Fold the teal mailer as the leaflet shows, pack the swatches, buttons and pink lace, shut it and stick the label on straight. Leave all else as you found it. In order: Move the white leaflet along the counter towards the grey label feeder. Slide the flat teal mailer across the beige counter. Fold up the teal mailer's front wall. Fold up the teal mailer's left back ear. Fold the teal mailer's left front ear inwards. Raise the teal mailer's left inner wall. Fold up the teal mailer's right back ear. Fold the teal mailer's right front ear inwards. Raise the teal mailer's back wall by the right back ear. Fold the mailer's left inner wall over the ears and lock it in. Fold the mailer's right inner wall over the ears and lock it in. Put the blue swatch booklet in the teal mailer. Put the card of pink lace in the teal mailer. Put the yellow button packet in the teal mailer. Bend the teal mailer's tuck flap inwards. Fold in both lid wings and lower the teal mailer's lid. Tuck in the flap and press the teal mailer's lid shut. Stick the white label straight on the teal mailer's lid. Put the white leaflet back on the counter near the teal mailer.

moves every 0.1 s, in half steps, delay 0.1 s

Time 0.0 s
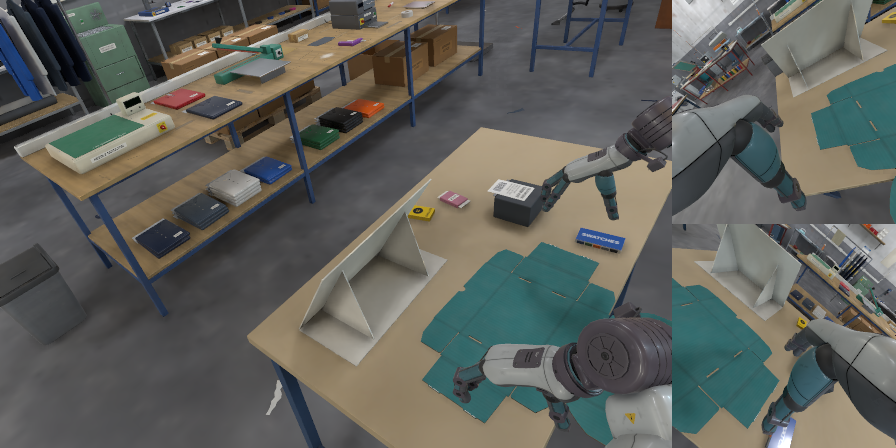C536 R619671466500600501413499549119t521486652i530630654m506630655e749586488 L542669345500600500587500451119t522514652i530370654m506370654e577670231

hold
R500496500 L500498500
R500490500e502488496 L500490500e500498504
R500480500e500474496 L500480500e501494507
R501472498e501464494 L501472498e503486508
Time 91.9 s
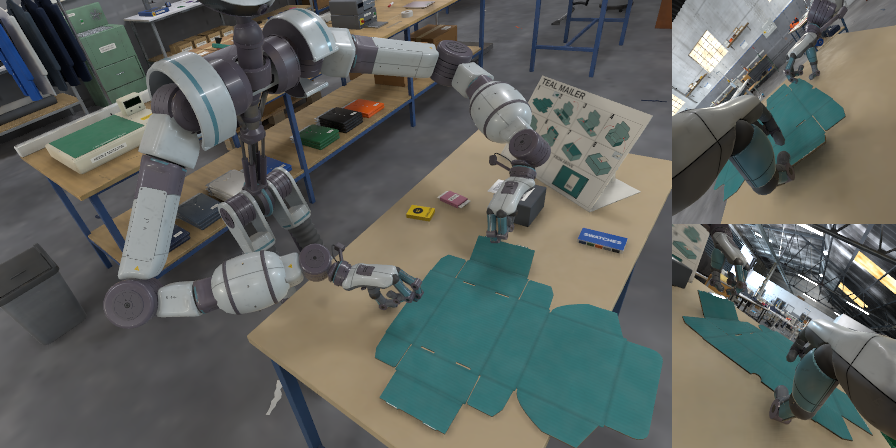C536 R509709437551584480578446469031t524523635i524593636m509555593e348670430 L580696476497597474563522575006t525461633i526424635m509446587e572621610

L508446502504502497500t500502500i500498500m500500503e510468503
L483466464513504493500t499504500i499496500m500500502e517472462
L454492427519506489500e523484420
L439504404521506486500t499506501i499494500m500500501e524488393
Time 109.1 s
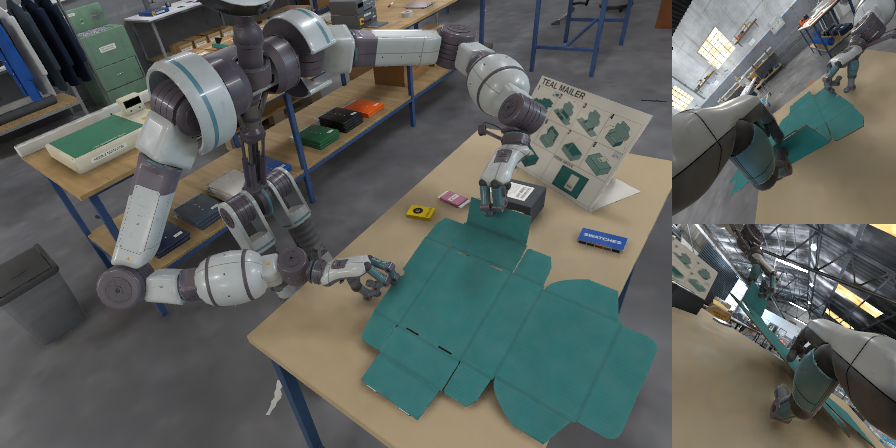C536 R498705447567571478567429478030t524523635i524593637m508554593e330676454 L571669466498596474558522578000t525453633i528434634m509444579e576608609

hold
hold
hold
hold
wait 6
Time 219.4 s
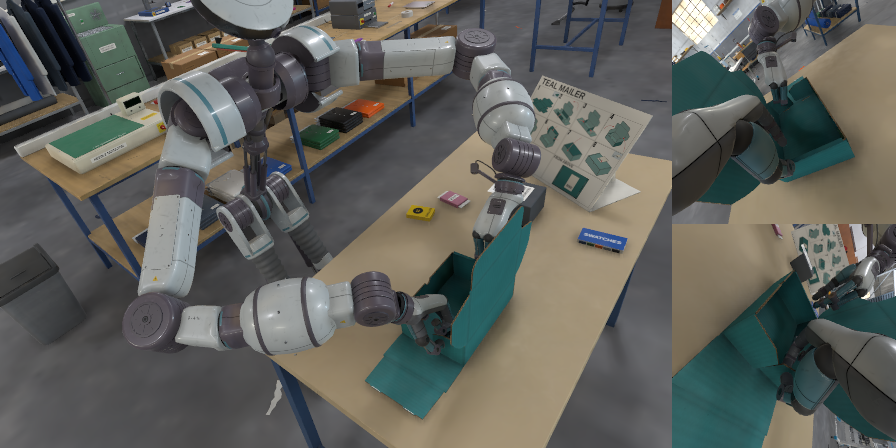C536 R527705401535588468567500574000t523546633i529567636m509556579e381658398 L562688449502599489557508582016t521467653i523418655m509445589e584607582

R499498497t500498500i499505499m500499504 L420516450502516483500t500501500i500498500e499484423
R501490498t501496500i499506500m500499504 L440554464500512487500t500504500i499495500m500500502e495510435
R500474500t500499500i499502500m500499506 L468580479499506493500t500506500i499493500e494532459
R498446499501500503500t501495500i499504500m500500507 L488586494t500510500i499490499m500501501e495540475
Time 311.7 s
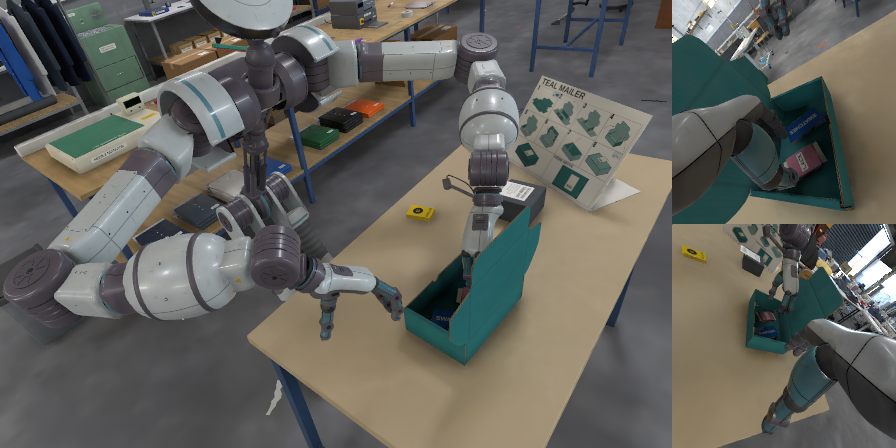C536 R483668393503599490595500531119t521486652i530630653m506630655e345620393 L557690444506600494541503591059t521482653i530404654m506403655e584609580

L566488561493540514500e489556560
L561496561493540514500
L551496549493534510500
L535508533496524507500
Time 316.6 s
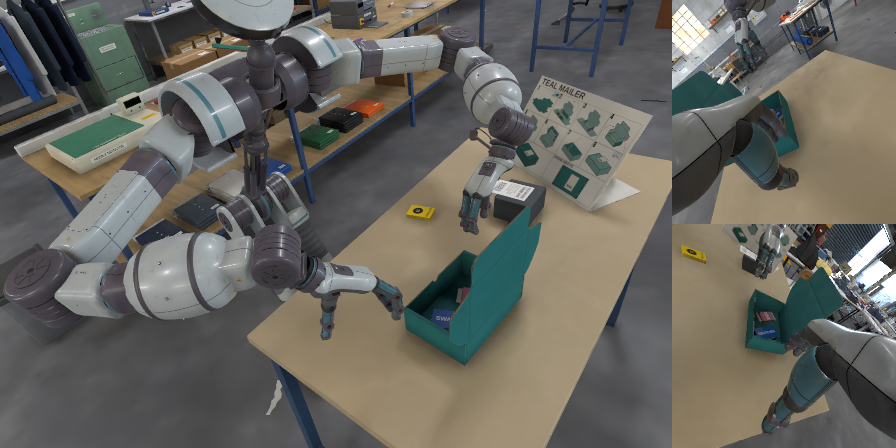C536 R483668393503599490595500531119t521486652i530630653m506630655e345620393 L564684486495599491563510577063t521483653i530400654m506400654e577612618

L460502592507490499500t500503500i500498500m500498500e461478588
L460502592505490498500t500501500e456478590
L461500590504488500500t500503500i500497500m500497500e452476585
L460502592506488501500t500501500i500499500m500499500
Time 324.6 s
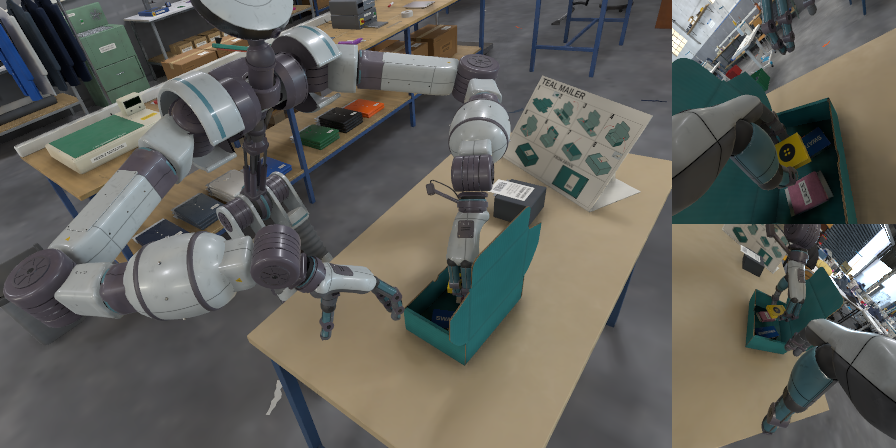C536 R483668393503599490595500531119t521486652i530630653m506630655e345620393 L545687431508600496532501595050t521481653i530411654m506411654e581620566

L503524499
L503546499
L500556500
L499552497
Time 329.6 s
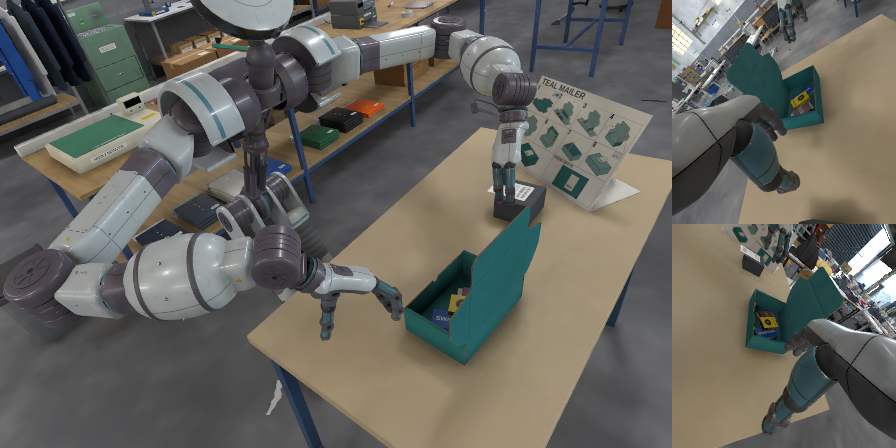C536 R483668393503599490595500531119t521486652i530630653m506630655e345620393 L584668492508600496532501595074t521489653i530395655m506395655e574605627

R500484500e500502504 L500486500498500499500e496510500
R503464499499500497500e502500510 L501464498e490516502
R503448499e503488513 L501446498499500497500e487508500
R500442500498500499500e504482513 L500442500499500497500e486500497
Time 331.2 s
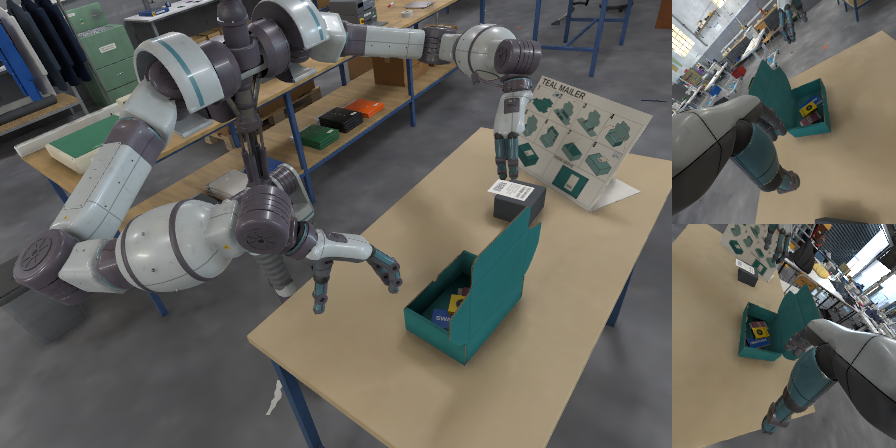C536 R483648393503599490595500531119t521486652i530630653m506630655e348614401 L584648492508600496532501595074t521489653i530395655m506395655e564609624

R514504489513528497500t500510502i500490502m500495500 L449530456492474498500i500501500m500501500
R521508486515538497500t500506501i500499500m500497500 L438534446489468499500t500494500i500503500m500501500
R527510482521550495500t500506501i500499500m500495500 L431540442487464500500t500498500i500503500m500503500
R531512480524560492500t500504500i500498500m500493500 L430540439485464499500t500496500i500505500m500505500
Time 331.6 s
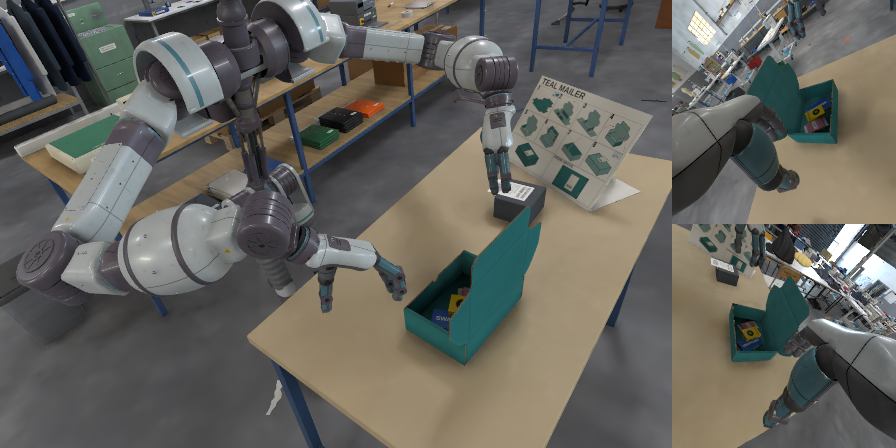C536 R487650391504600501600496505111t522494654i530624655m506627655e349617402 L572656481509599492511507599067t521484653i530398655m506396655e562617622

R533512479527568491500t500507500i500492500m500491500 L429540441487464500500t500496500i500505500m500505500
R533514479529570492500t500509500i500490500m500490500 L427542440487464500500i500505500m500505500
R533516479529570492500t500509500i500490500m500489500 L428542438487464500500t500497500i500505500m500505500
R533516479528570494500t500509500i500491500m500489500 L428542438487464498500t500497500i500505500m500505500
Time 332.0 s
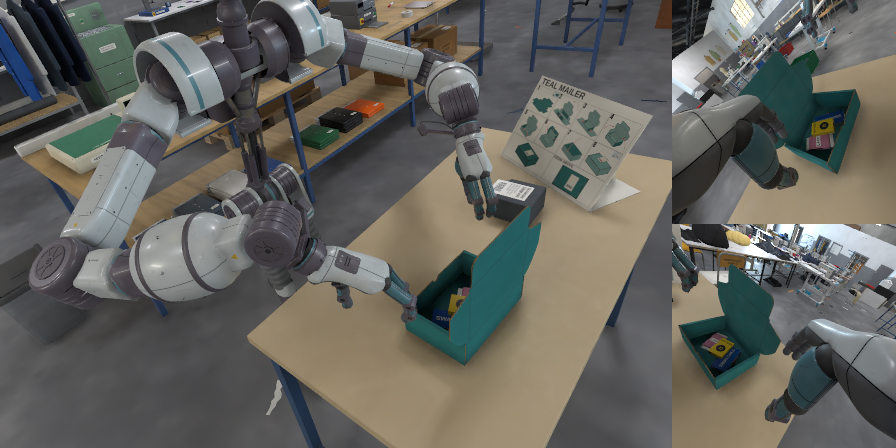C536 R493652388512598516592495461095t522502654i530616655m506617655e351622403 L559664469512598486487515598059t521481653i530403655m506402655e559628615

R532506482528570503500t500509500i500490500m500489500 L428540438486464497500t500496500i500505500m500505500
R531498489528568515500t500509500i500491500m500489500 L427540440486464497500t500496500i500505500m500505500
R530494490529566522500t500508500i500491500m500495500 L429542441487462498500t500496500i500505500m500505500e431598420
R529490492531564527500t500506500i500497500m500495500 L430542439487462498500t500496500i500505500m500505500e424592416
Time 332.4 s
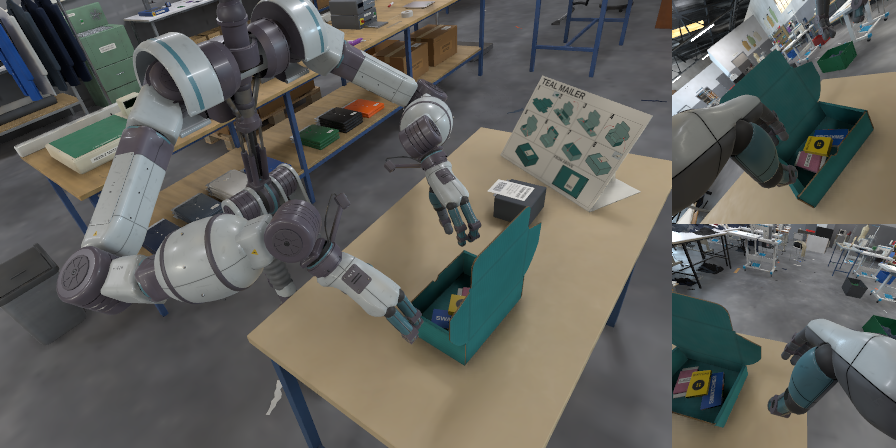C536 R500654385522593529560511421071t522512654i530604655m506603655e361630404 L544673456516597480461525589048t522477653i530409655m506408655e548650601

R529488492532564530500t500501500i500496500m500497500 L431542438487464498500t500496500i500505500m500505500e415586416
R527488491532564530500t500502500m500496500 L434538441489466499500t500495500i500504500m500505500e413576419
R523490494530560529500t500501499i500497499m500499499 L446532456492474498500t500495500e429556437
R521490498528554528500t500507499i500494499m500497499e582468486 L462522469494482499500t500499500m500501500e450536457
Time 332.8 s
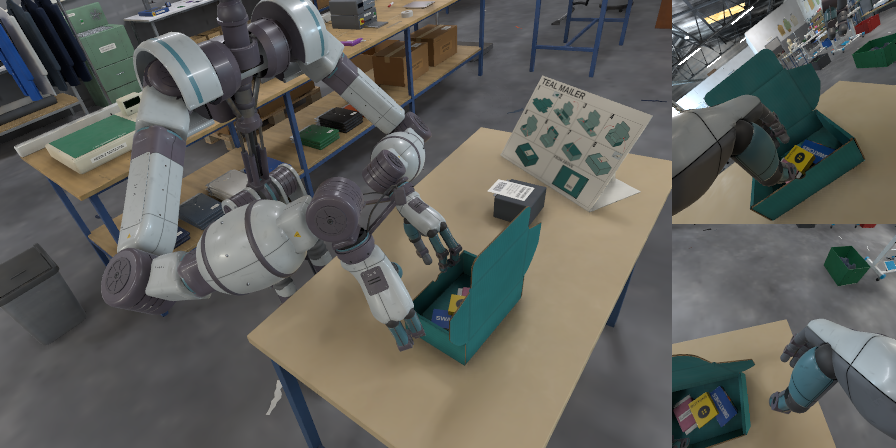C536 R506652383522588542511540409061t522517654i530598655m506598655e383632403 L529681443522595477439532573037t522472653i530415655m506415655e531668583

R520490497524544524500t500501500i500499500m500499500e556444475 L480510485496490498500t500496499i500504499m500502499
R515490497518534518500t500502500i500498500m500499500e537442476 L494500495t500498500i500501500m501500500
R508496497513524514500t500498500i500502500e523460485 Lt500497500m500501500
R505494498507516508500t500499500 Lt499499500i500498500m500499500
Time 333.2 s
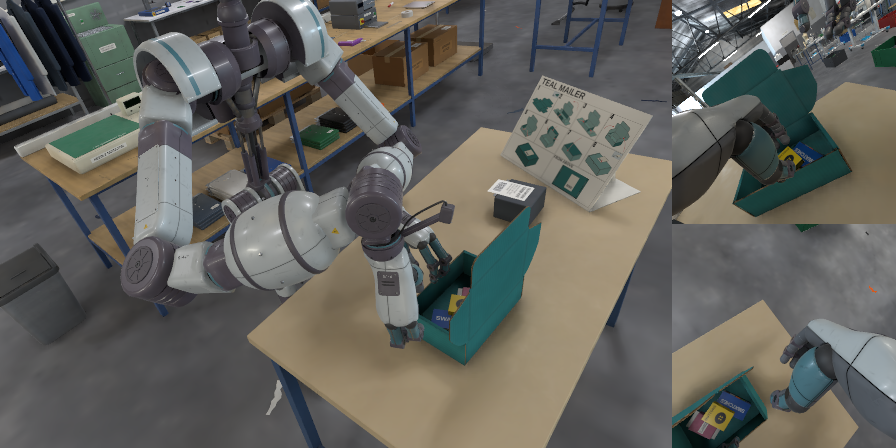C536 R511651383524583550473555421055t522521653i530595655m506596654e397623399 L524684439525594476433534566031t522468653i530418654m506417654e524673577

R503496499503508504500e508488497 Li500499500
R500500500502502501500
hold
R500502500
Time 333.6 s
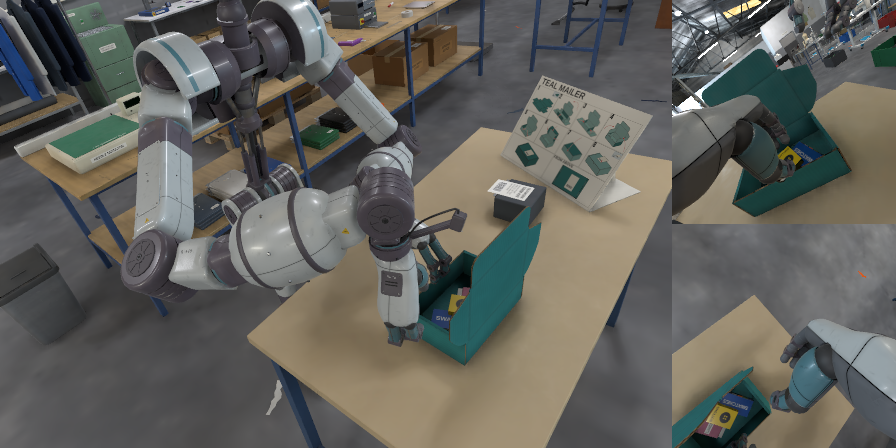C536 R511650383525582552465557426056t522520653i530596654m506596654e399620398 L524684439525594476434535566031t521467653i530416654m506416654e524672577

R502500501500502500500 L500504500t500499500i500501500m500501500
R504500502504508500500e501488494 L496524503t500498500
R506502501511516501500i500501500m500501500e501476489 L494546504t501494499i500503500m500502500
R510502503520526501500e504472488 L492556503t500499500i500502500
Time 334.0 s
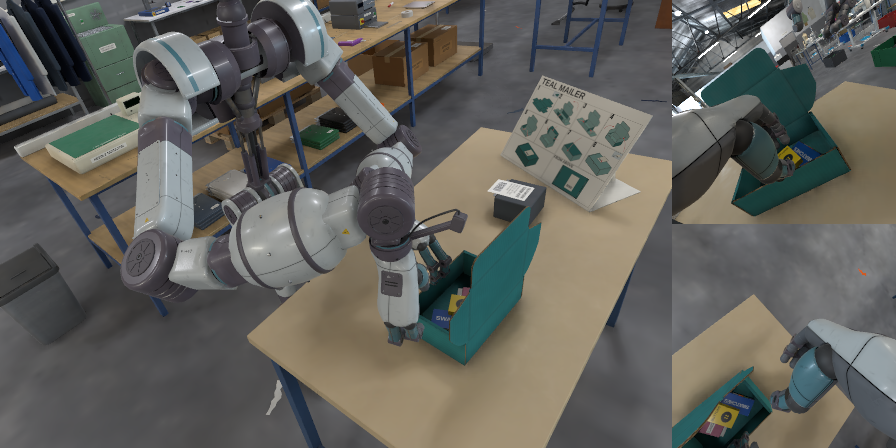C536 R512650383527581553462559429056t522520653i530596654m506596654e399618397 L524688439525594476433534566029t521466653i530417654m506417654e522674579

R514502503526534502500t500499500e505468489 L493550501t500496500i500503500
R518504505534546504500e507470490 L496544503t500501500i500501500
R523506507541554503500t500498500i500501500m500501500e510492498 L499532502t500498500i500503500m500504500
R524506510546560503500 L500518500t500497500i500504500
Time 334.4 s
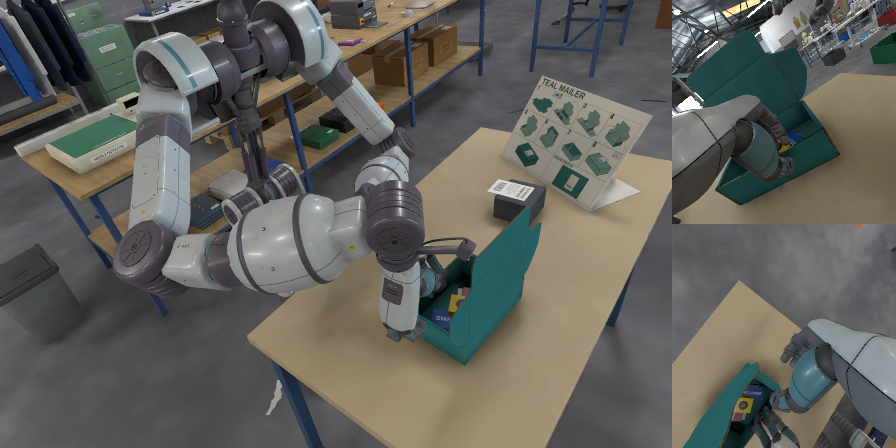C536 R516651384542569559443571458057t521519653i530597654m506597654e401613395 L522698440525594476434534566024t522463653i530420654m506418654e520676581

R526508511546562503500i500502500m500502500 Li500504500m500504500
R523506512543560504500i500501500 Lt500497500i500504500m500504500
R522506514541554503500t500499500i500501500 Lt500497500i500504500m500504500
R520504513535546502500 Lt500497500i500504500m500504500
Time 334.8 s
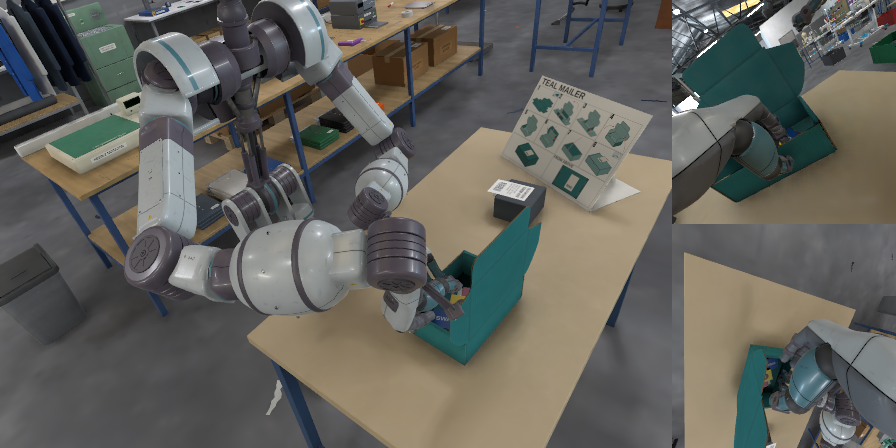C536 R522651387565553555434575505060t521518653i530598654m506599654e402619398 L522700440525594476434534566016t522460653i530424654m506423654e519676581

R516504508528536503500 Lt499497500i500505500m500504500
R511502505520526501500 Lt499497500i500505500m500504500
R507502504512516499500 Lt500497500i500505500m500505500
R501502503505508498500 Lt500497500i500505500m500505500
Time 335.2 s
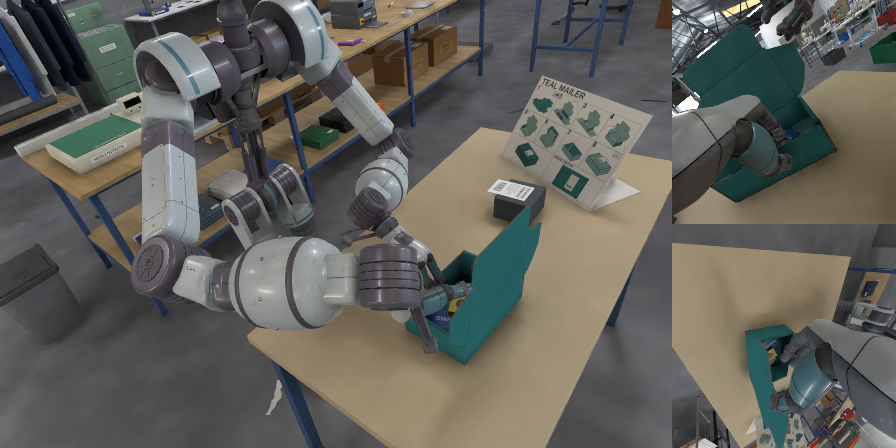C536 R526652388578544544439569540061t521517653i530599654m506599654e400625400 L522700440525594476434534566007t521457653i530430655m506428654e519676581

R500498500503502499500 Lt500496500i500504500m500505500
Li500500499m500505500
Lt501493498i499506498m500502499
Lt502483494i499513495m500505497
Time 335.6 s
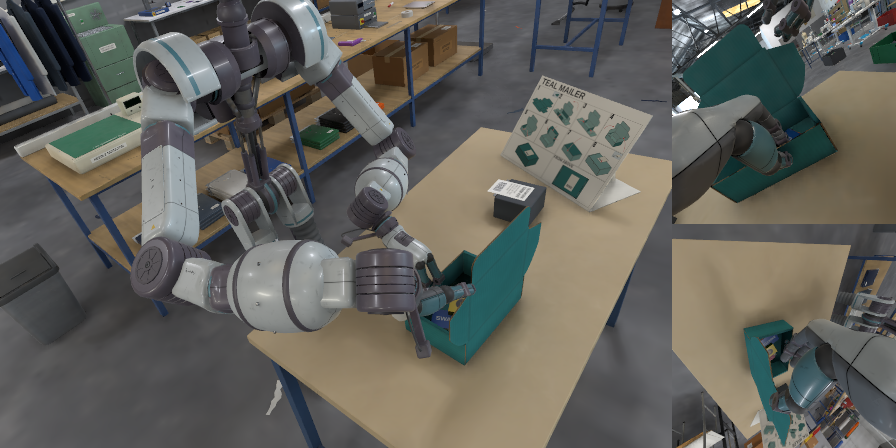C536 R527652388580542543441568544061t521517653i530599654m506599654e400626401 L522700440525594476434534566001t521454653i530433655m506433655e519676581

Lt503474489i499519492m501508495
Lt503474489i499519491
Lt503473489i499520491m501510495
hold
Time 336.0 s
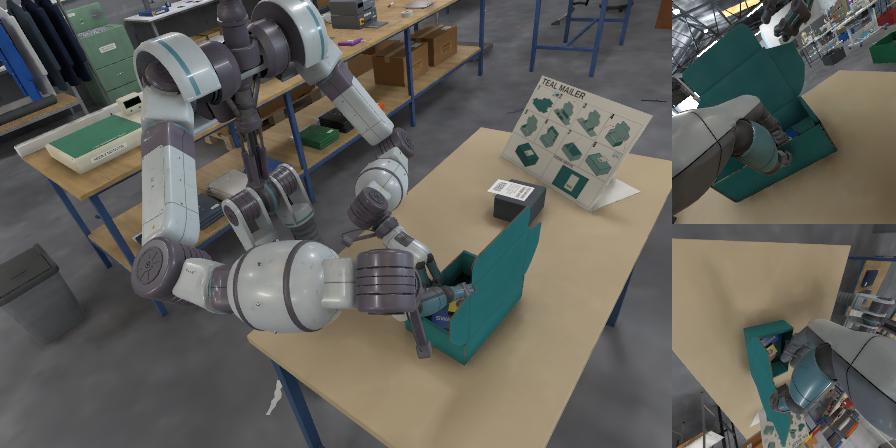C536 R527652388580542543441568544061t521517653i530599654m506599654e400626401 L522700440525594476434534566000t521452652i529434654m506433654e519676581

hold
R516500517496500498500
R534500535495500497500t500501500i500499500m500499500
R544502545495502497500t500504500i500498500e520504506
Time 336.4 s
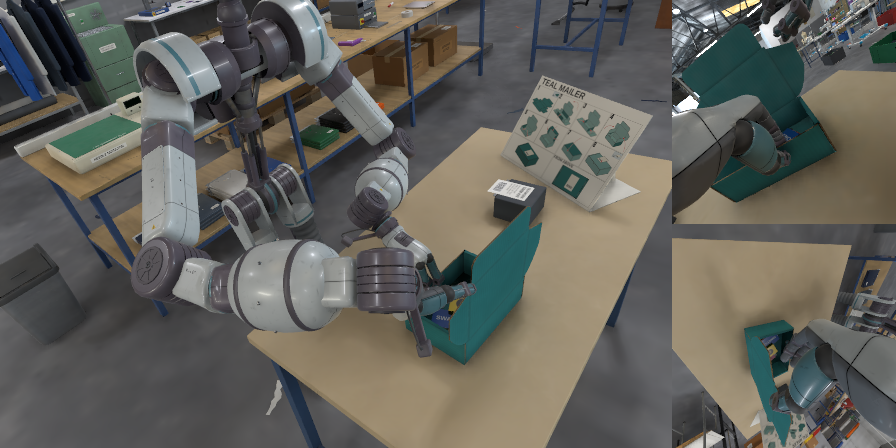C536 R529652391580542542442569542061t521517653i530599654m506599654e401627401 L522700439525594476434534566000t519452652i525434654m506433654e519676581

R546500546493502496500t500502500i500499500
R542500542492500494500t500502500i500499500
R534500535489500490500t500505499i500496500m500498500
R518502523483502485500t500501500i500498500
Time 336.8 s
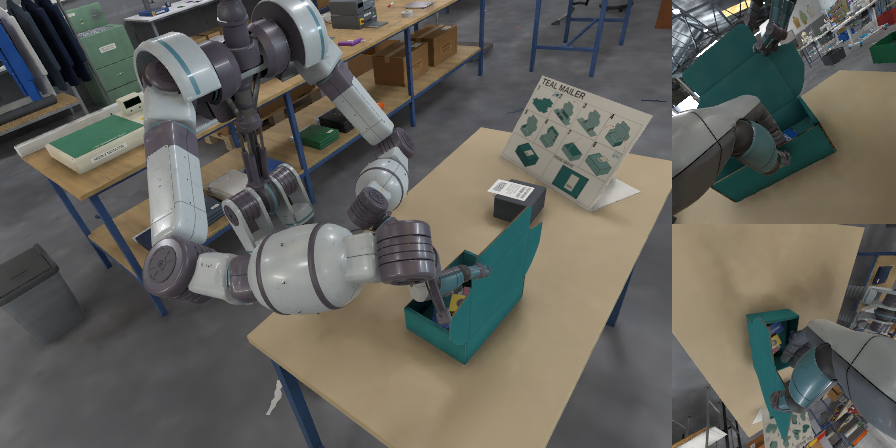C536 R538652399582542540444573539058t521519653i530597654m506598654e405628402 L523700440525594476434534566000t519452652i525434654m506433654e519676581

R502502510477502479500t500503500i500498500m500499500
R493504505476502476500t500499500
R494502504474502476500 L500498500500500500500
R494502504474502476500t500504500i500497500m500499500
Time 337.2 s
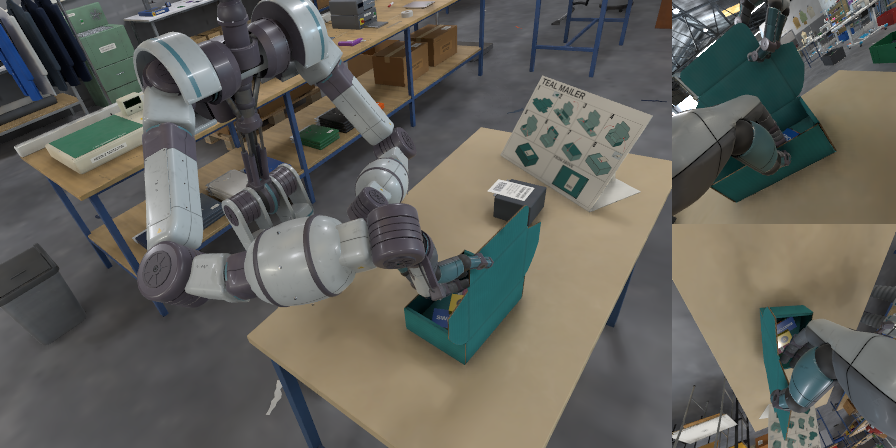C536 R540652402588535533455585527053t522522653i530595654m506596654e398631403 L522700440524594476434534566000t519452652i525434654m506433654e519676581

R493504505474502476500t500509499i500494499m500497500
R492506507475500474500t501516498i500490499m500495500
R492508507475498474500t501517497i500488498m500495499
R490510506473496473500m500496499e448516509 L497500501
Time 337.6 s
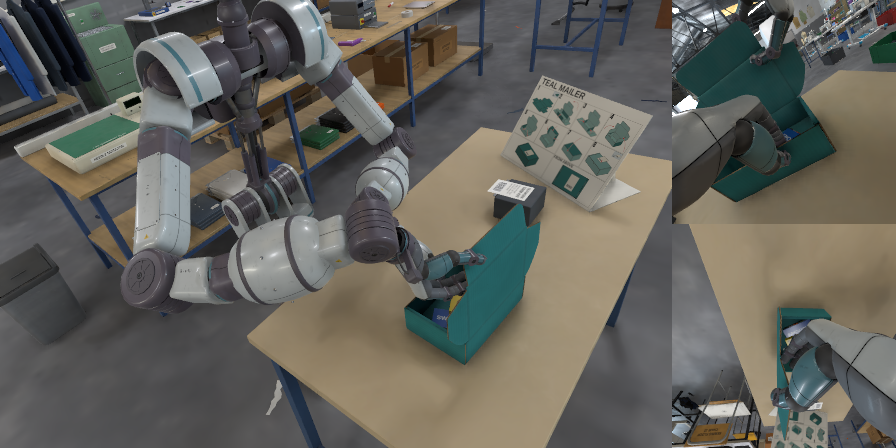C536 R539652403594523526474596507044t523528652i529593654m506593654e385636405 L523700440524594476434534567000t519452652i525434654m506433654e520675581

R490512506473496473500t499509499i501492499m500497500 Lt505474489i503521491
R491514504473496473500t498503500i501496500
R493516505473494473500t498500500i501499500 Li500519492
R494516504473492473500t498498500i501501500m500501500 Li494515494
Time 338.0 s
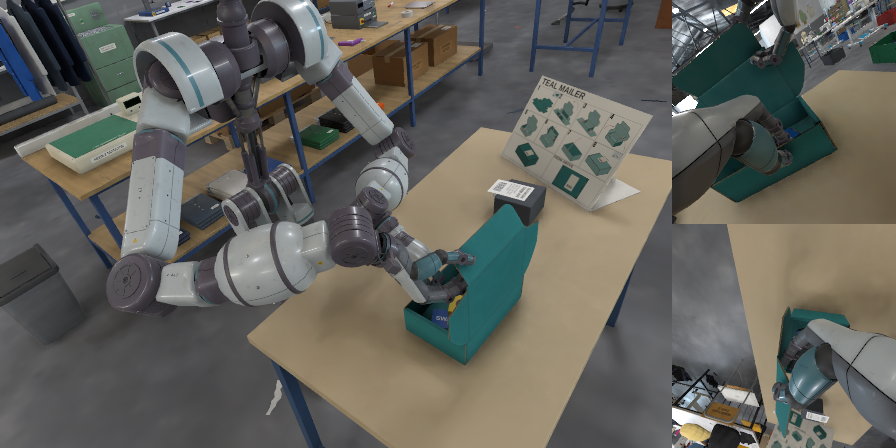C536 R537653405596512526490599490034t524533652i529586653m506589654e377639407 L523700440524594476433534566000t524452653i535435655m506434654e519676582

R494518504474492476500t498496501i501503501 Li494516493
R492518503473492477500t498495501i501506502m500501501 Li499519491
R493518501472492476500t498497501i501506502m500499501e468512515
R496520500471492478500t497499501i501507502e471510512
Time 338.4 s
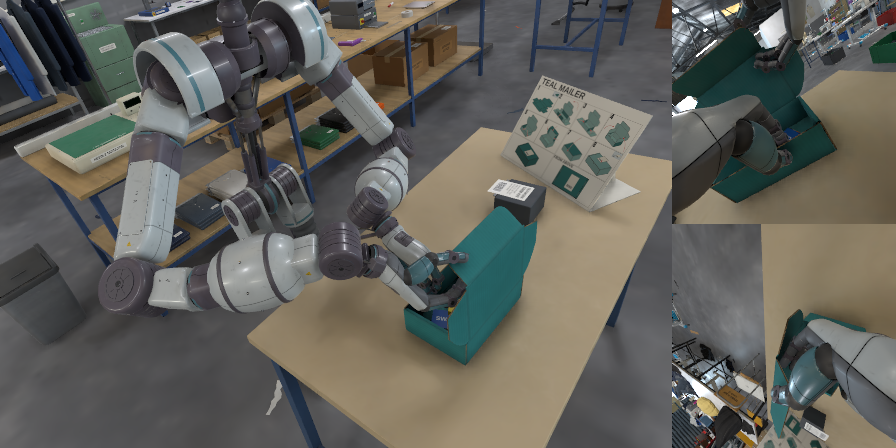C536 R536656406595500533511594468040t524527653i529584653m506590654e368643411 L522700440524594476433534567000t522452653i531435655m506434654e519676581

R496522498470492480500t497501500i501504501
R496526498469492482500t497503500i500502501 Li497518492
R499524497468492484500t498508498i500499500m500498499
R500522496469492486500t498514497i500496499m500496499
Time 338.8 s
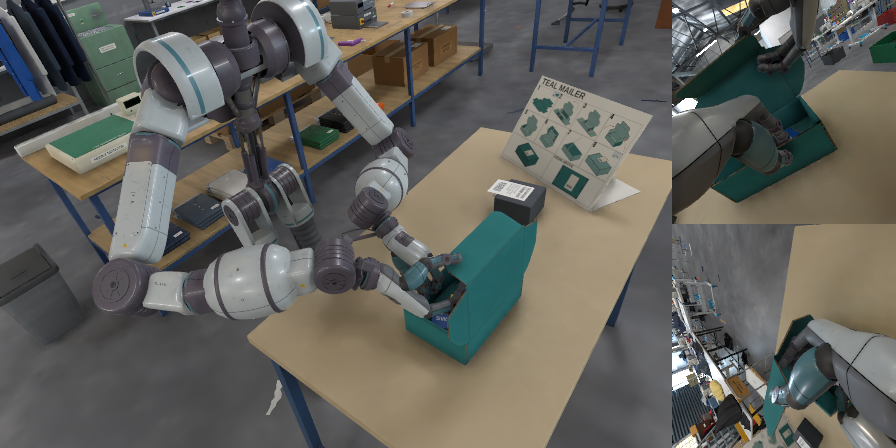C536 R535659407592496539525583451040t524526654i529583654m506589655e365644413 L522700440524594476433534566000t523452653i532435655m506434654e519676581

R500522496470494489500t499520495i500493498m500494498
R500518496477496493500t499521495i500492498m500495499
R501514494487498498500t499517496m500495499
R499504493505504507500t496492502i501510503m500502502
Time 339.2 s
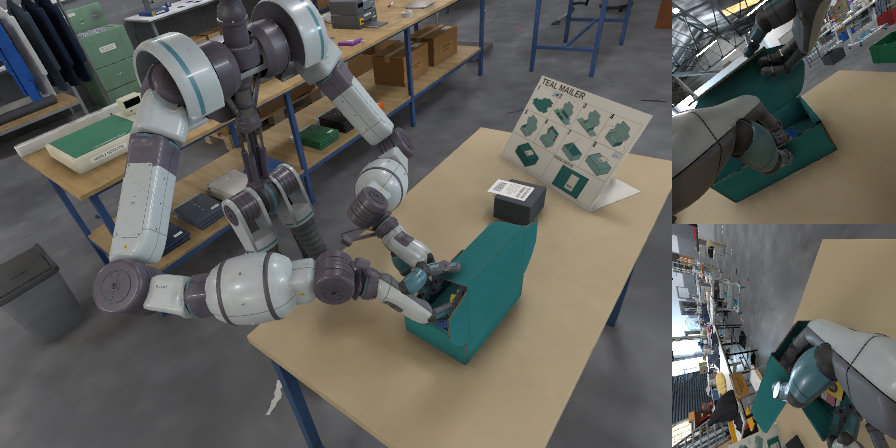C536 R535662407590497544534569436021t524538652i529575652m506583653e364646414 L522700440524594476433534566000t523452652i532434655m506434654e519676581

R498498495522508514500t496486503m500504502
R497492496531510518500t496484502i501512502m500506501e508492493
R499490497531510518500t496493500i500504500m500501500e513490489
R501488498529510517500t497494500i500506500m500502500e514490489
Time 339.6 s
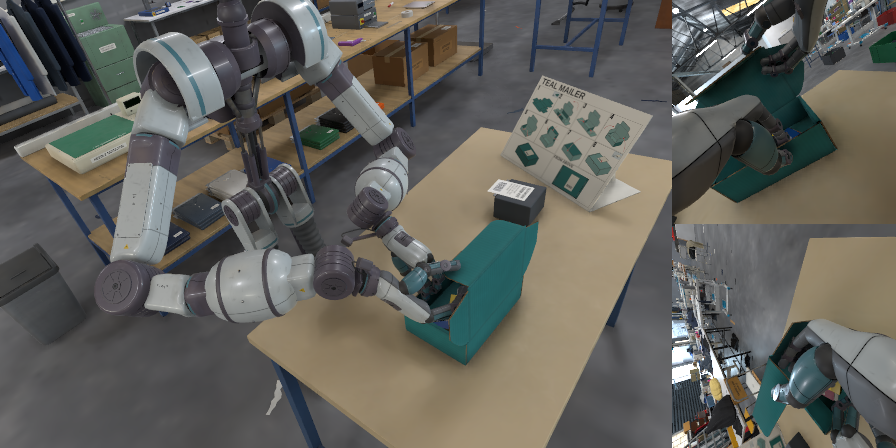C536 R534661406592500539523581446040t522526654i530585654m506587654e365645413 L522700440524594476433534566000t523452653i532434655m506434654e519676581

R502490501531510518500t497499499i500503500m499500500
R503484499530508516500t498498499i500505500m500504500
R502488501530508516500t499500499i500501500m500503500
R500488500529510517500t500497500i500504500m500505500
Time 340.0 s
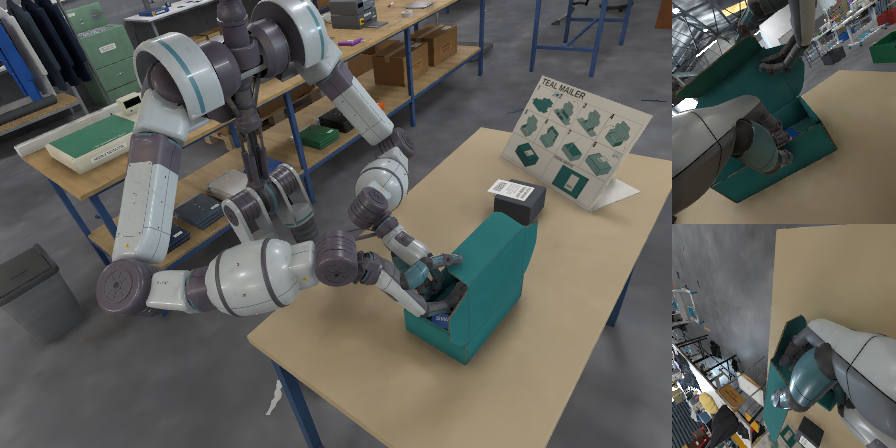C536 R534658406594502533511592463046t519522653i530589654m505588654e368644412 L522700440524594476433534566000t523452653i532434655m506434654e519676581

R500488500528508516500t501498500m500503500
R500490500522506514500t502499500i500504500m500504500
R500494500517504511500t502501500
R501494498509502505500t501502500
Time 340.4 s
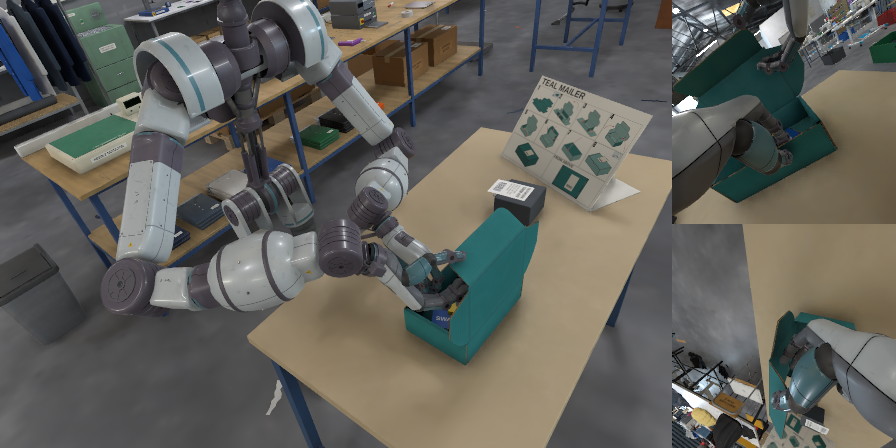C536 R534656406596507527498598483053t520520653i530593654m506593654e372643410 L522700440524594476433534566000t523452653i532434655m506434654e519676581

hold
L500500500
hold
R496500498
R481496481
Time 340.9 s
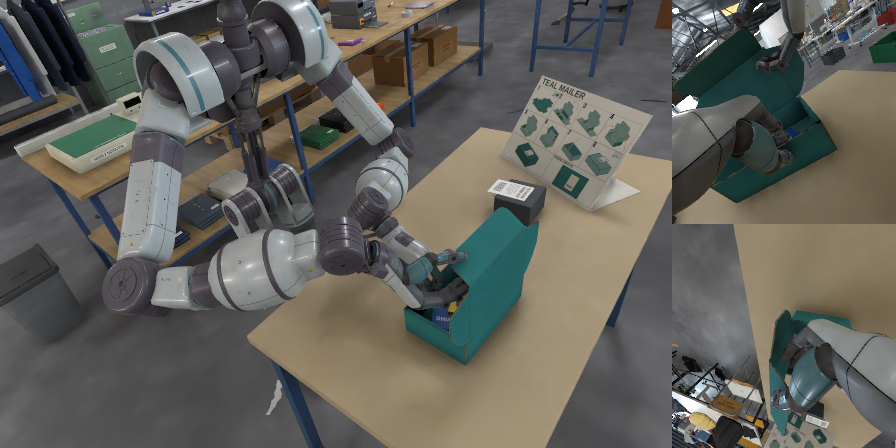C536 R535656406596508527496599487052t521522653i530594654m506594655e373642410 L522700440524594476433534566000t523452653i532434655m506434654e519676581

R463490463e463476488
R445484445499498502500e450462483
R437482438495494506500 Lt501480492i497514494m500507496
R451484450486482515500 Lt500493498i499505498m500502499
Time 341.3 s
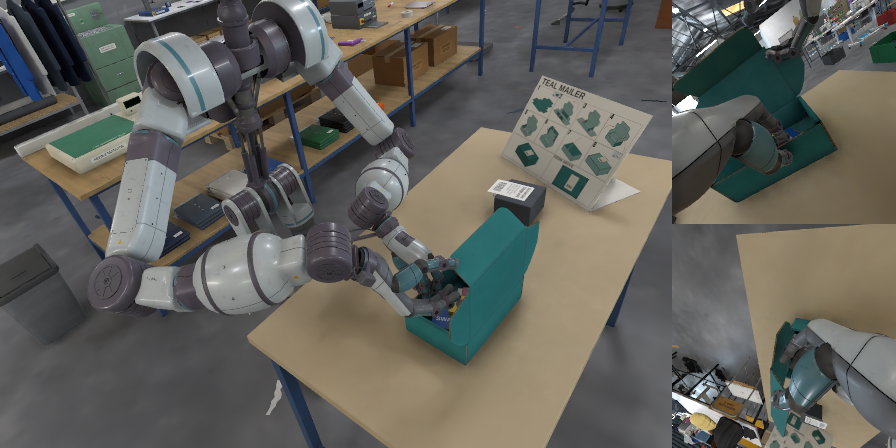C536 R525653396596509527495599486052t521522653i530594654m506594655e363635407 L523700440524594476433534566000t523452653i532434655m506434654e520676581

R471494469475470523500 Lt500501500i501500500m500499500
R482496477466460532500 Li501500500
R481496479459454540500 Lt500499500m500501500
R479492476455450544500 Lt500499500m500501500
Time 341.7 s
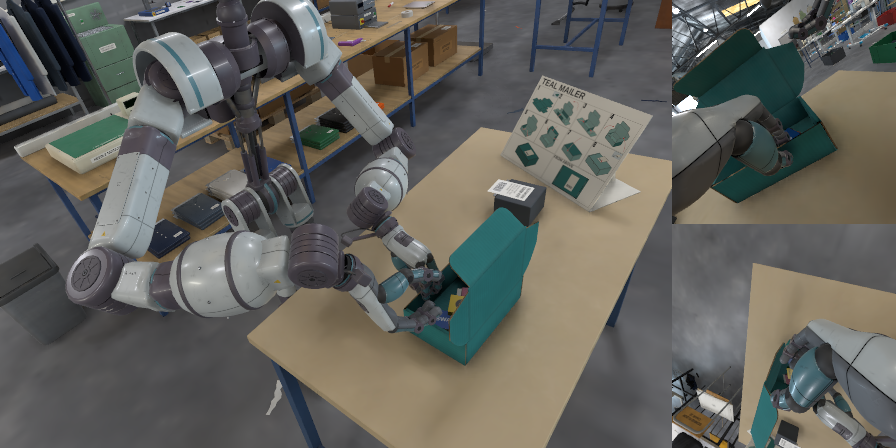C536 R518652390583534545482591463052t521522653i530594654m506594655e368625400 L522700440524594476434534566001t523454653i532433655m506432655e519676581

R478494477453446548500 L500498500t500500499i500499499m500499499
R479494480450444549500 L500484500t500504499i501494499m500494499
R481496481450444549500 L502466501t499501499i500497499m500498499
R480498483450444549500e564446481 L508442506501504498500t499501500i498499500
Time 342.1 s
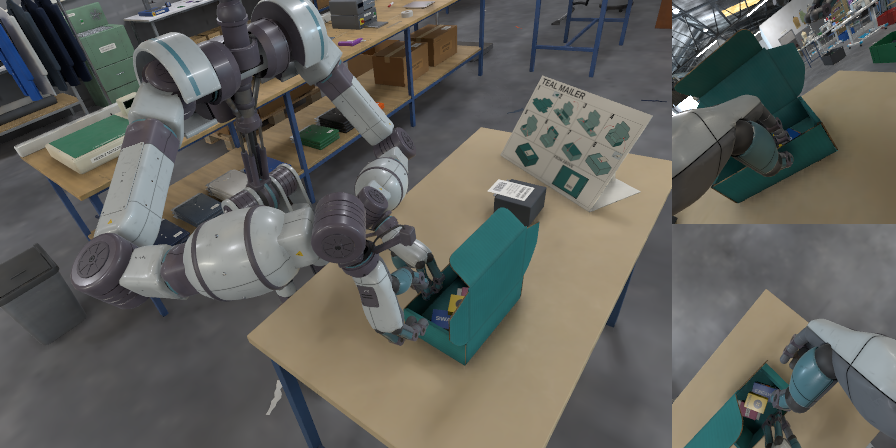C536 R511653385543574551478564426052t521522653i530594654m506594655e383614394 L522697440525594476434534566006t523456652i532430654m506429654e520675581

R480500485450442544500t500499500i500501500m500501500e553448484 L519428516506512496500t499497500i497503500m500502500
R489498495455434531500e526462489 L541438534513524489500t499499500i498501500m500500501
R495500504460426516500t500498500i500502500m500501500e497474492 L561458552520536483500t500501501i499497500m500497501
R498500508466420505500m500501500 L572466562523542482500t500507501i500491500m500492500
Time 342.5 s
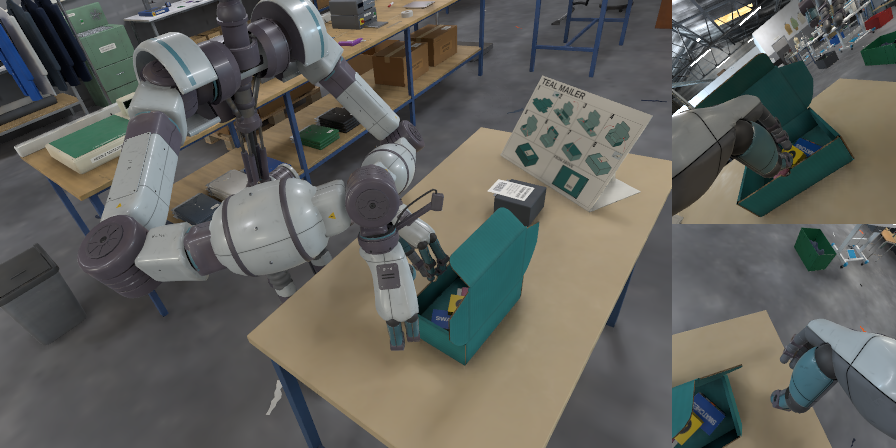C536 R506653382504594534499534406053t521521653i530595654m506595655e389606392 L527685443527594478442534574004t522455652i530431654m506430654e529669583

R499496511470418501500m500501500 L575462563523544482500t500503501i500496501m500497500e596398581
R498500513473418500500t500498500i500501500m500502500 L573466564523544482500t500504500i500496500m500496500e589390581
R498500513473418500500i500501500 L574466565523544482500i500499500m500499500e576386580
R497500510473418500500t500498500i500502500m500502500 L576466566523544482500t500505500i500495500m500495500e564386578
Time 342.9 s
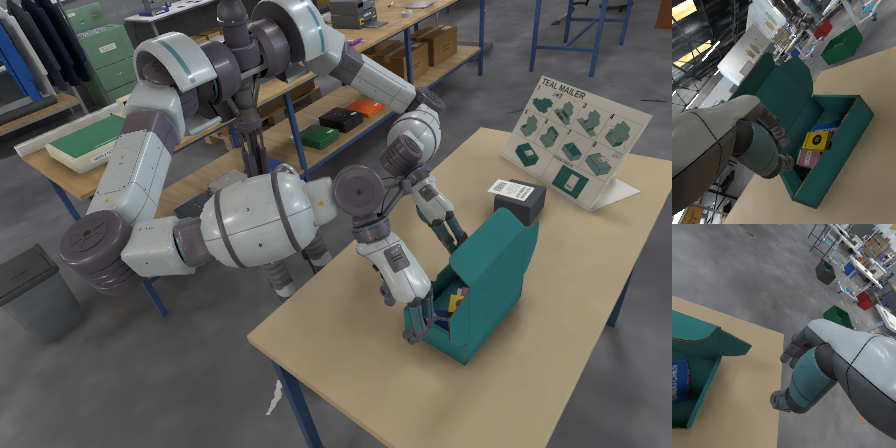C536 R504653383487599507555513417056t521520653i530596654m506596655e381602391 L543677457535592484473526593015t522459653i530425655m506425654e549649600

R496500512474418498500 L577464564523544481500t500501500i500499500m500499500e553386572
R498504513477418497500t500498500i500502500m500502500 L576466566523544481500t500504500i500496500m500496500e542390567
R503504511478418495500t501499500i500501500m500501500 L574466561523544482500t500501500i500499500m500499500
R516506508481420493500 L565472536518550487500t500505500i500495500m500495500
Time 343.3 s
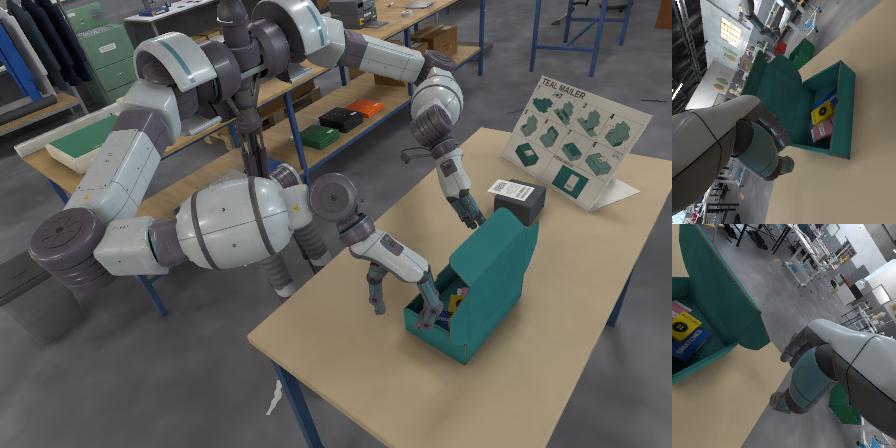C536 R504653384491597479593501464060t521518653i530598654m506598655e370599391 L560669471545588487508511599021t521462653i530421655m506421654e561625616

R525506508487422491500t500501500i500499500m500499500e476476499 L556478509512556490500t500501500i500499500m500499500
R524508506489432490500e489462495 L545486487505556494500t500504500i500496500m500496500
R521506502493444492500e497470496 L536488474500554496500t500506500i500494500m500494500e520452483
R519506503494448495500 L533490467499552497500t500509500i500491500m500491500e520464470
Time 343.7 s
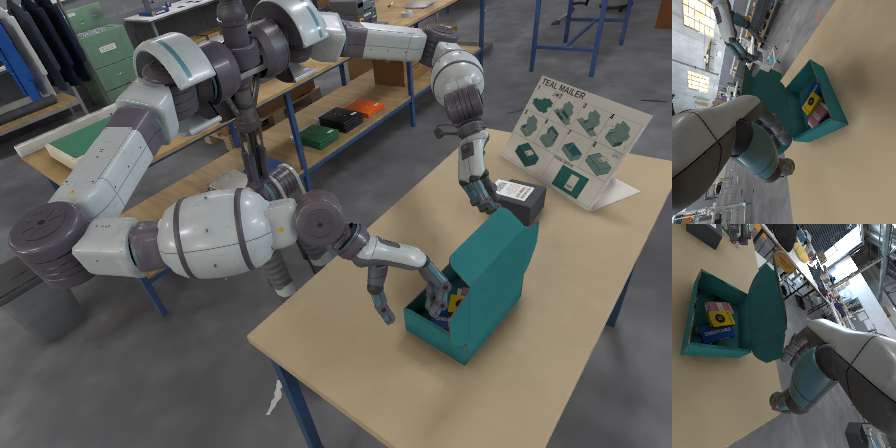C536 R509654385512593466598496521060t521518653i530598654m506598655e365594391 L572664475546585477547499588028t521466653i530418655m506418654e565609621

R519502503492450494500i500499500m500499500 L533488465499550497500t500501500i500499500m500499500
R517506502492450494500 L532492465499552497500t500502500i500499500m500499500
R518504500492450494500 L533488463498554495500t500504500i500496500m500497500
R522504500489446495500e528532503 L531488462498554495500t500502500i500498500m500498500e502536431
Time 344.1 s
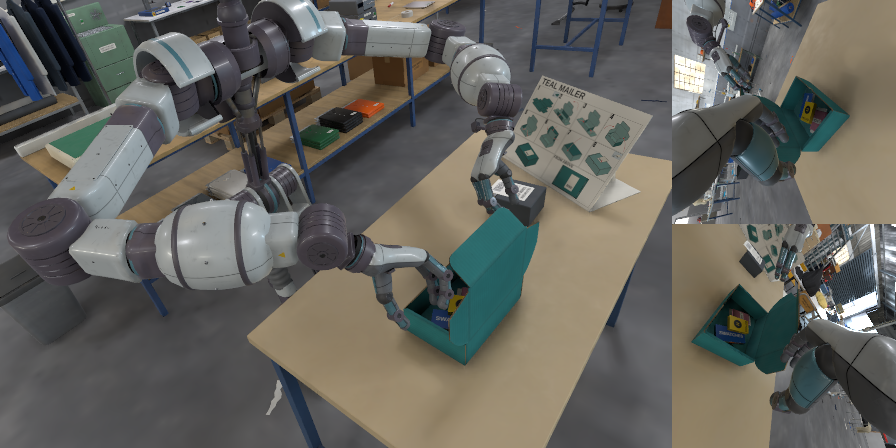C536 R513656386528590467582495557059t521518653i530597654m506598655e367593391 L578662467536584460577498564039t521471653i530413655m506412654e569605613

R524508501489440495500t500504500i500498500m500499500e538560508 L531490462500554496500t500504500i500496500m500496500e502538418
R524508501488436494500t501500500i499500500e550574512 L534492461500556496500t500501500i500499500m500499500e506520406
R525508499488434494500t500501500i500499500e561556509 L532490460500554496500t500504500i500497500m500497500e506504404
R526506498486434493500e571530505 L527490465500548496500t500505500i500496500m500496500e506494406
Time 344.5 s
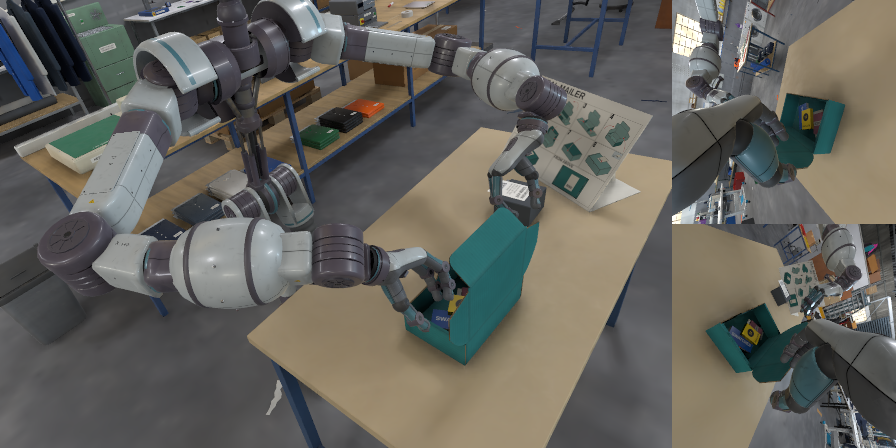C536 R519657387545586476549498587056t521520653i530596654m506597655e375604392 L584659458519583447596495526047t521475653i530408655m506408654e570611596

R523504498488440494500m500499500e571514503 L523494473500536496500
R521504499488450496500e563504503 L518496482500524496500
R513504500492464498500 L509500491502514496500
R509502500494476499500
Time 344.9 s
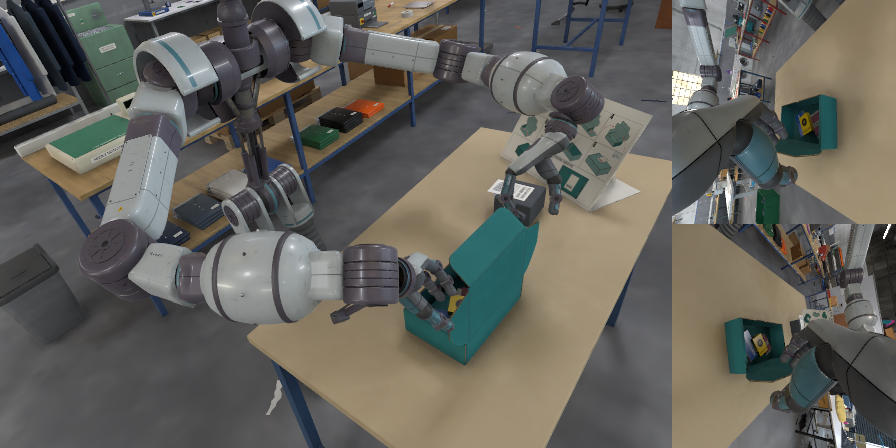C536 R524658387557582493507504600056t521520653i530596655m506596655e389609393 L589658452504582442600494498055t521480653i530404655m506404654e570610580

R504502500496488500500
R502502501497496501500
hold
hold
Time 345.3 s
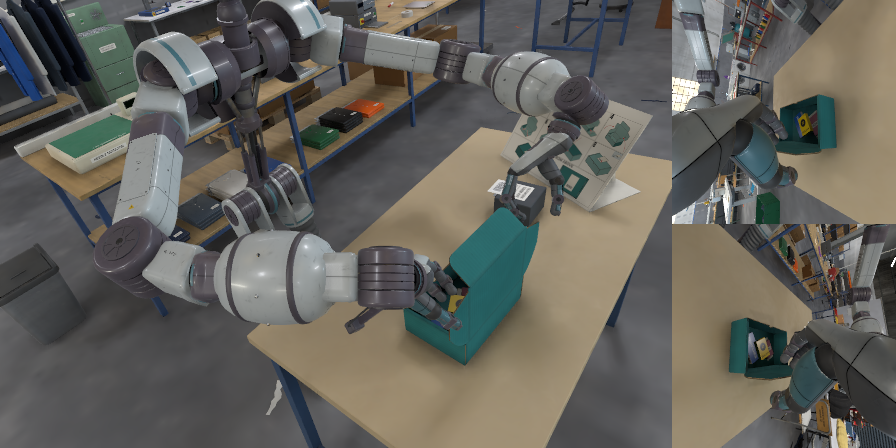C536 R526658388558581497495507600056t521520653i530596655m506596655e394609393 L589657451503582443600493495056t521480653i530404655m506404654e570609578

R502502501 L499502497t501499500i500501500m500501500
R510512503t500502500i500499500m500499500 L492512485
R520524506t500506500i500497500m500498500 L483524471t500498500i500502500m500502500
R528536516t500502500 L474536464500498500500t500496500m500501500
